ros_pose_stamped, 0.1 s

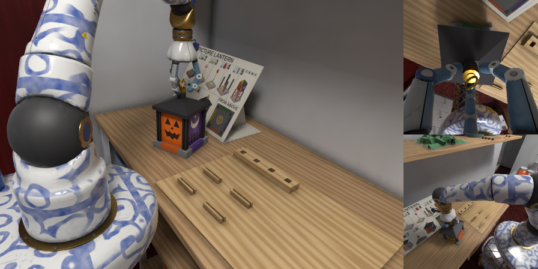R 466 319 208, 1 0 -100, 3 -100 0, 32, tips 0 -24 147, 21 12 146, -21 11 147. Base. Camera 36 -435 496, 50 73 -46, 84 -54 5
pose: {position: {x: 0.4659, y: 0.3190, z: 0.2078}, orientation: {x: -1.000, y: -0.017, z: -0.003, w: 0.001}}
gripper: {position: 0.0321}
thumb: {thumb_x: 0.0000, thumb_y: -0.0238, thumb_z: 0.1465}
index: {index_x: 0.0214, index_y: 0.0123, index_z: 0.1459}
middle: {middle_x: -0.0208, middle_y: 0.0114, middle_z: 0.1468}
base: {forward: 0.0000, left: 0.0000, turn_left: 0.000}

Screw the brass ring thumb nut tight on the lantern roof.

pose: {position: {x: 0.4660, y: 0.3182, z: 0.2085}, orientation: {x: -0.965, y: -0.262, z: -0.003, w: 0.001}}
gripper: {position: 0.0332}
thumb: {thumb_x: 0.0000, thumb_y: -0.0239, thumb_z: 0.1465}
index: {index_x: 0.0213, index_y: 0.0123, index_z: 0.1459}
middle: {middle_x: -0.0212, middle_y: 0.0115, middle_z: 0.1468}
base: {forward: -0.0001, left: 0.0000, turn_left: 0.000}
